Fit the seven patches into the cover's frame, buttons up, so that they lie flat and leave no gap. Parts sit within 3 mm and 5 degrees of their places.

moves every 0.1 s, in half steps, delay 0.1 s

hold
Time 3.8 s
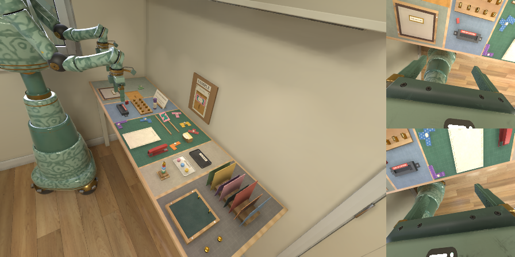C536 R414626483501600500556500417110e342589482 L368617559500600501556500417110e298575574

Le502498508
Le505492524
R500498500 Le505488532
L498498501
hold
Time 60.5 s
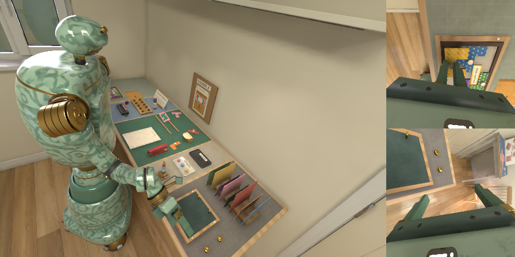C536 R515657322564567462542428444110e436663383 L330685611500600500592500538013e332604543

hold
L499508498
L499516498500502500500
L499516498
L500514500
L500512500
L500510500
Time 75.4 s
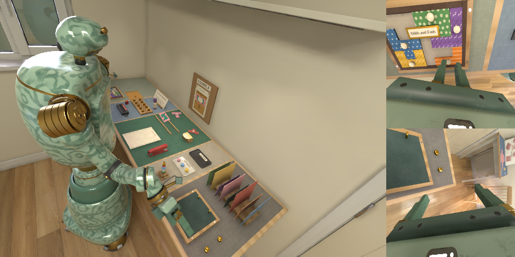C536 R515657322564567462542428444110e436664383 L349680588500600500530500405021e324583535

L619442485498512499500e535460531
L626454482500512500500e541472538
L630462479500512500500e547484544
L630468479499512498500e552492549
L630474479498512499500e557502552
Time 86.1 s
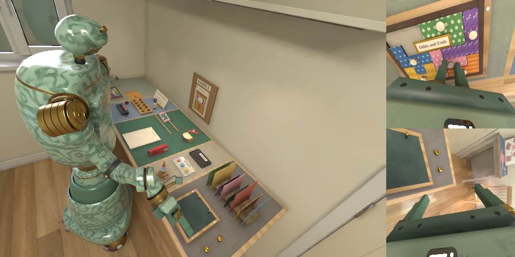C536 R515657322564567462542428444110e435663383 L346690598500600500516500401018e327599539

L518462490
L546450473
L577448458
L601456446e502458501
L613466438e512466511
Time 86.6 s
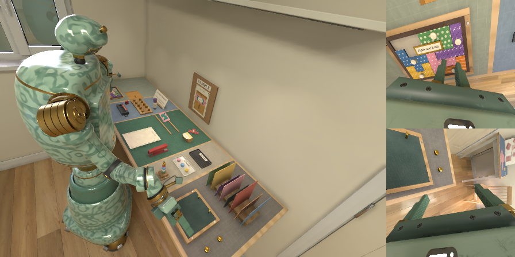C536 R515657322564567462542428444110e435663383 L355680593499600500516500401021e325591538

L618472435e522472523
L620476434e531476532
L620482434e539486540
L620484434498500499500e550494548
L622486434e560500553
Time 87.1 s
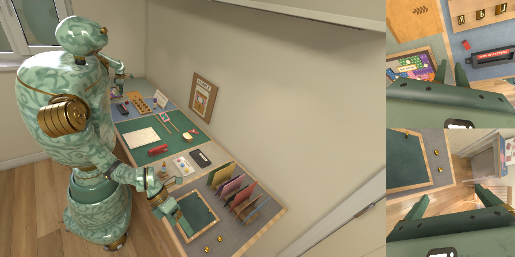C536 R515658322564567462542428444110e436664383 L385673577499600501516501401021e331584544

L622488434e569506556
L620492434e580516557
L620492434e592522556
L620494434e604526552
L618496435e614534545
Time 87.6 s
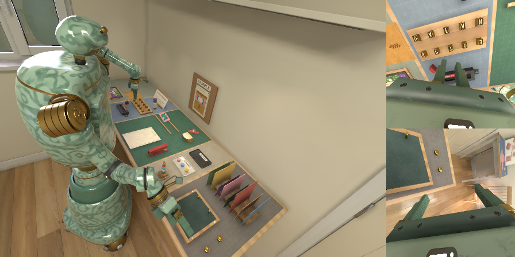C536 R515657322564567462542428444110e436663383 L417670560499600500516500401021e351586559

L618498435
L618500435
L620502434
L620504434
L620506434
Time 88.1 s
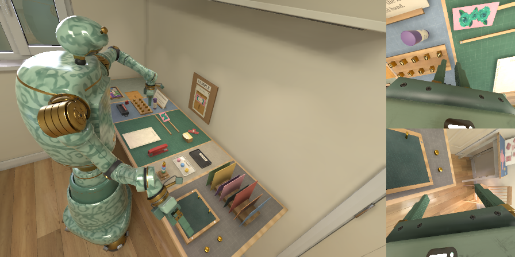C536 R515657322564567462542428444110e436664383 L448670543499600500516500401021e384595567

L618512435
L614516436
L602520444
L582524454
L555526469e558512470
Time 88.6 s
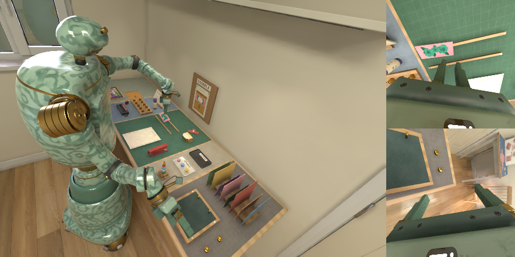C536 R515657322564567462542428444110e436664383 L478673526499600500516500401021e417602560

L531524484
L513516496
hold
hold
hold
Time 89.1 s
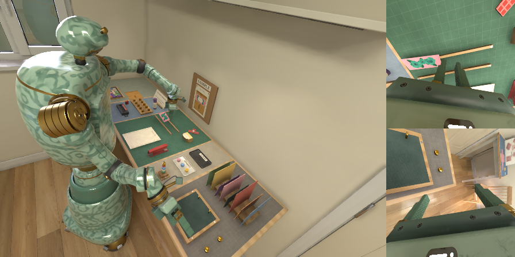C536 R515657322564567462542428444110e436664383 L486679522499600500516500401021e426605555

L500500500
B501504496
B505516485
B509530471
B511538464
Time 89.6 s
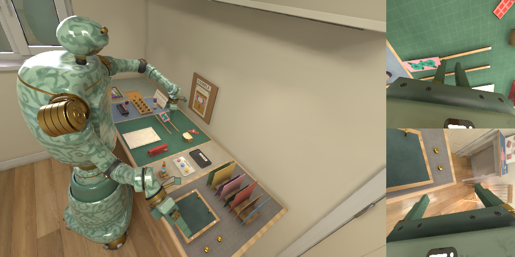C536 R512658322563567460540428443110e435664385 L489678522500600500513500401021e428605557

B510535467
B507523479
hold
hold
hold
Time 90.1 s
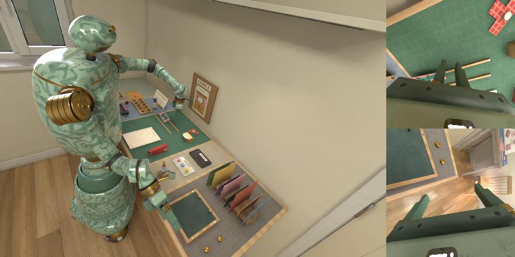C536 R505657326559567455535428440110e433664394 L498679527499600500505500400021e441605567

hold
hold
hold
hold
hold
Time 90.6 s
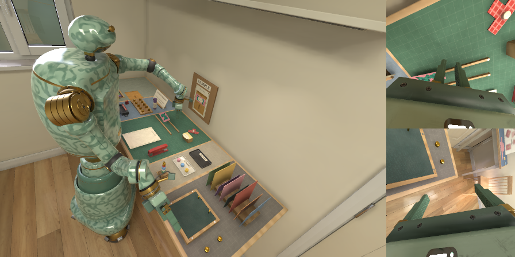C536 R505658325559567455535428440110e433664394 L498679527500600500506500400021e441605566

hold
L506492494500508500500
L519486486500518500500
L539484471500536500500
L559488459500554500500
L576492448499568498500
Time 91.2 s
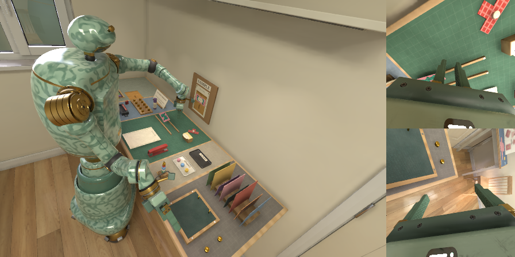C536 R505657326559567455535428440110e433664394 L502677524499600500492500400021e445605564

L583496443499576498500
L584502441499578498500
L579510445499574498500
L567516452501564498500
L554520463501550498500
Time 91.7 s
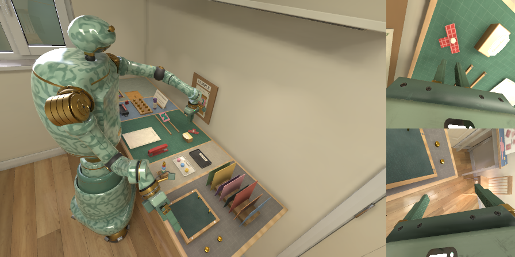C536 R505657326559567455535428440110e433664394 L523677510499600499433499426021e461609543

L531524478501530498500
L512524492
L504514499499502498500
L501504502
hold
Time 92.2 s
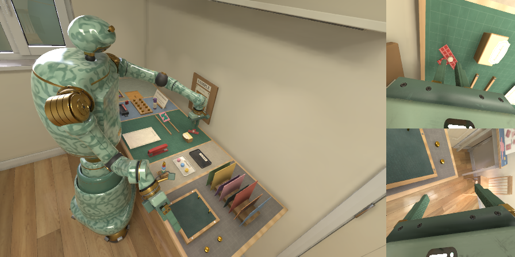C536 R505657326559567455535428440110e433664394 L531682504499600500417499445021e465613531

hold
hold
L498514501
L498528501
L498534501
L500528500
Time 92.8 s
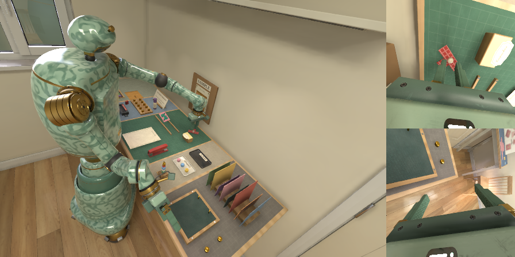C536 R505657325559567455535428440110e433664394 L531685505500600500417500445021e465615531

L500522500
L498516501502500499500
L500510500
L500506500
hold
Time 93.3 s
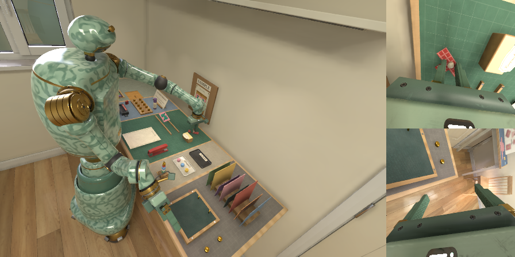C536 R505657326559567455535428440110e433664394 L531691505500600500417500445021e465617528

L498502501
L498502501500500500478
hold
hold
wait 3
L498486501
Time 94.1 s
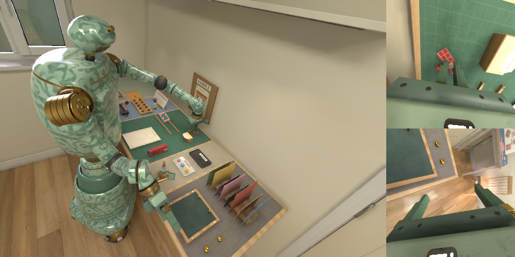C536 R505658325559567455535428440110e433664394 L531691505500600501417501445013e465617528

L496468501
L483440513500494500500
L463424530500484500500e478456580
L436426551498474501500e459452605
L413438566499466502500
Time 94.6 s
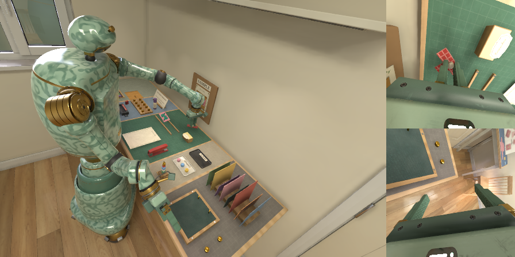C536 R505658325559567455535428440110e433664394 L526678509501600501421501439013e463612538

L400450576499462502500
L397458579499460502500
L393466581499458502500
L393470581499456504500
L391476581501456504500
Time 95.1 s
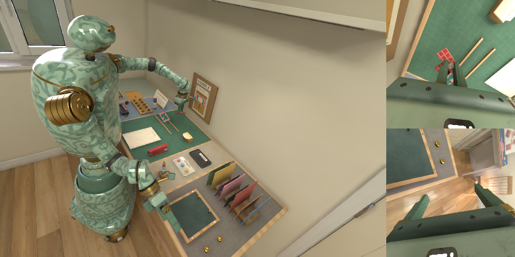C536 R505658326559567455535428440110e433663394 L500667528501600500447501415013e443602566

L391480581501458502500
L391482581501458502500
L391484581499456502500
L390488579499456502500
L390490577501458502500
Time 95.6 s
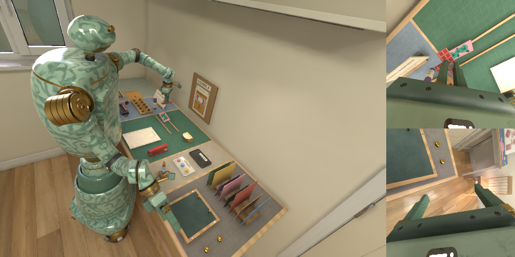C536 R505657326560567455535428440110e433663394 L472662549501600500483500402013e412596581

L388492578501458502500
L388492578500456500500
L388496578500456500500e370474479
L387498576501458502500e376478469
L387500574501458502500e385482460
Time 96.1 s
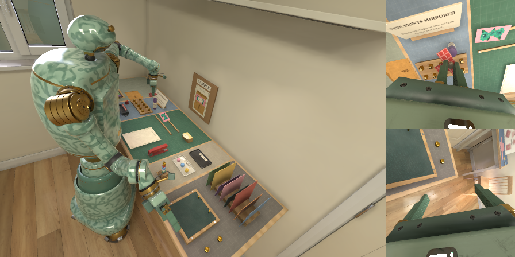C536 R505657326560567455535428440110e433663394 L443661569501600500521500402013e377588581

L387500574501458502500e394482453
L386504572500458500500e407484449
L387506570500458500500e417488448
L386508570501458502500e430492450
L387510570501458502500e442496453
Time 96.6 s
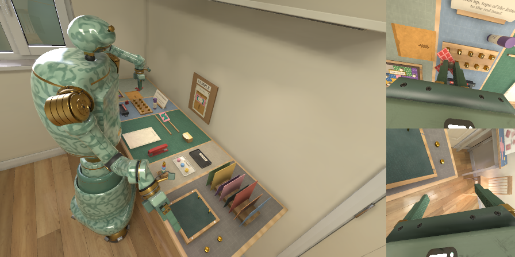C536 R505657325560567455535428440110e433664394 L414662588501600499556499417013e350584568

L386512570501458502500e449500455
L387514568502458501500e459506462
L387518568502458499500e470510471
L387522568502458499500e479514479
L386528566501458502500e488522487
